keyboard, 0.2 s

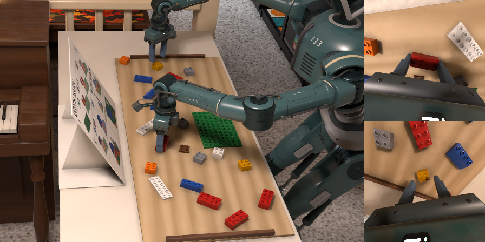R 8 1126 1944, 0 100 0, -68 0 -74, 48. L 40 1162 1472, 1 100 0, 17 0 99, 63. Base. Camera 1189, 5 59 81, 100 -9 0

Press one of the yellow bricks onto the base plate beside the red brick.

L> x11
